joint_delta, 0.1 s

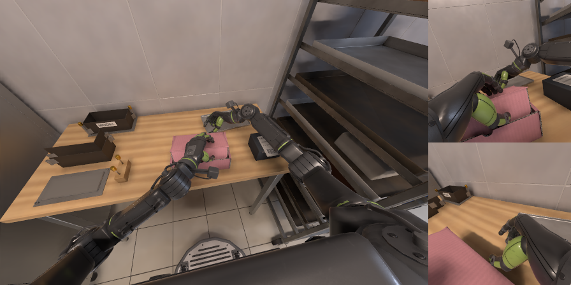R joints 49 26 -39 67 82 -54 13, 615 -83 65, -17 70 -70, 97 24 0, 31, tips 15 15 124, 15 79 125, 7 44 74, -10 40 66, -21 39 60. L joints 28 19 -58 123 -12 -61 72, 446 -71 118, 41 -54 -74, -85 6 -52, 49, tips 15 -14 124, 21 -75 125, 4 -81 125, -12 -84 122, -27 -80 109. Torso joints 449. Base. Head -11 49. Camera 100 -15 555, 65 -12 -75, -19 -98 0

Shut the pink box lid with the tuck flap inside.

R499501500502499501500504t500496501i500501500m500500499r500500500l500500500 L503498503505529477497504t500503500i500497500m500497500r500497500l500497500 B500500500 E501500
